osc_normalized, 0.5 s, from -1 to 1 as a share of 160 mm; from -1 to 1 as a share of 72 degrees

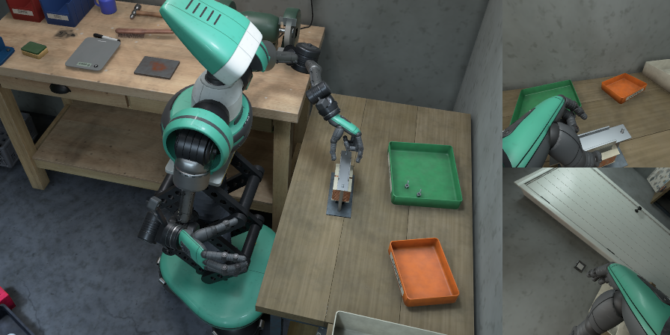R 255 -527 1227, 89 45 7, 44 -89 7, 96, tips 15 -12 123, 21 106 124, 4 106 125, -13 107 122, -28 104 102. L 442 11 1019, 9 -57 -82, -99 -11 -3, 39, tips 15 -10 124, 15 -84 126, 7 -43 74, -10 -41 66, -21 -39 60. Base. Camera 506 -1221 2247, -20 66 -73, 96 27 -2

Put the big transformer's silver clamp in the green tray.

[0.000, 0.000, 0.000, 0.000, 0.000, 0.000, -1.00, 0.000, 0.000, 0.000, 0.000, 0.000, 0.000, 0.000, 0.000, 0.000, 0.000, 0.000, 0.000, 0.000, 0.000, 0.000, -0.004, -0.021, -0.126, 0.000, 0.000, 0.000, 0.45, 0.000, -0.069, 0.000, 0.000, 0.064, 0.000, 0.000, 0.000, 0.000, 0.000, 0.000, 0.000, 0.000, 0.000, 0.000, 0.000, 0.000, 0.000]
